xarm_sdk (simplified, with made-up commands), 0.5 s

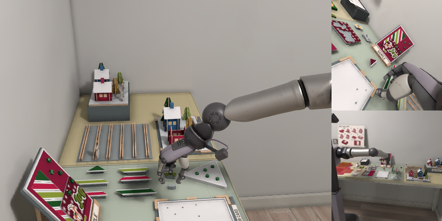R 437 -528 99, 7 -1 -100, 100 1 7, 16, tips 12 19 105, 13 59 105, 5 36 62, -8 34 55. Base. Camera 533 138 614, -11 -90 -43, -99 11 1
arm.set_servo_cartesian([437.1, -527.9, 98.7, 176.0, 0.4, 90.8])
arm.set_gripper_position(168)
arm.move_thumb(12.3, 19.3, 104.6)
arm.move_index(12.7, 59.3, 105.3)
arm.move_middle(5.3, 36.4, 62.0)
arm.move_ring(-8.3, 33.8, 55.3)
base.move(0.0, 0.0, 0.0)

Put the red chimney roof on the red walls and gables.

arm.set_servo_cartesian([487.5, -391.7, 104.5, 177.2, 0.2, 99.2])
arm.set_gripper_position(167)
arm.move_thumb(12.5, 19.1, 104.6)
arm.move_index(12.6, 59.5, 105.3)
arm.move_middle(5.3, 36.4, 62.1)
arm.move_ring(-8.3, 33.8, 55.4)
base.move(-0.1, -0.2, 0.0)
